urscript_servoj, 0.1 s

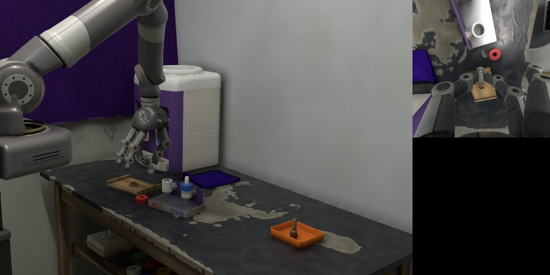R joints 25 51 46 105 -64 54 -130, 592 95 134, 0 0 -100, -95 30 0, 7, tips 0 -17 175, 30 95 176, 0 13 177, -30 96 176. Torso joints 830. Base. Camera -641 -1147 635, 75 61 -24, 64 -77 2
servoj([0.4361, 0.8850, 0.8006, 1.8265, -1.1128, 0.9511, -2.2730])
rq_move(244)
set_thumb([0.000, -0.017, 0.175])
set_index([0.030, 0.095, 0.176])
set_middle([0.000, 0.013, 0.177])
set_ring([-0.030, 0.096, 0.176])
set_torso([0.830])
set_base([0.000, 0.000, 0.0000])

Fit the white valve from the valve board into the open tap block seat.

servoj([0.5396, 0.8428, 0.8228, 1.8767, -1.1076, 0.9546, -2.4444])
rq_move(255)
set_thumb([0.000, -0.006, 0.171])
set_index([0.030, 0.094, 0.176])
set_middle([0.000, -0.002, 0.171])
